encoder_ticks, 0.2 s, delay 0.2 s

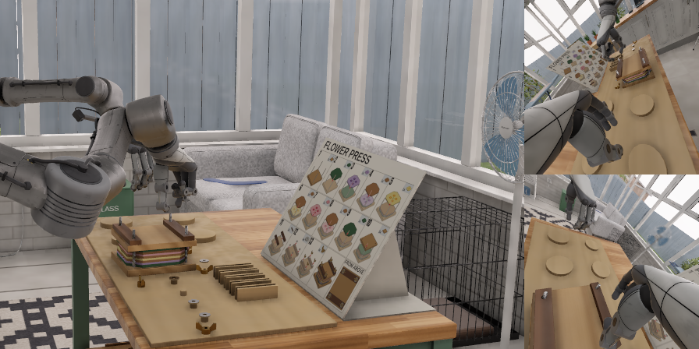R joints 60 30 -54 99 50 -70 27, 685 2 129, 1 1 -100, 70 71 1, 22, tips 15 24 122, 17 77 123, 7 47 80, -11 44 71. L joints 44 67 -40 99 95 -61 -28, 657 317 121, 0 0 -100, -51 86 0, 34, tips 14 -26 134, 25 -75 135, 6 -76 135, -11 -76 131. Torso joints 739. Base. Camera 274 -1629 526, 34 92 -19, 94 -34 3
2733,2384,1432,3176,2621,1247,2354,22,15,24,122,17,77,123,7,47,80,-11,44,71,2551,2811,1597,3171,3133,1359,1732,34,14,-26,134,25,-75,135,6,-76,135,-11,-76,131,739,0,0,2048

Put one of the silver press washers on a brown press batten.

2786,2377,1445,3025,2836,1324,2030,22,15,24,122,17,77,123,7,47,79,-11,44,71,2550,2811,1598,3171,3134,1359,1731,34,15,-26,134,25,-76,135,6,-76,136,-11,-76,131,739,0,0,2048
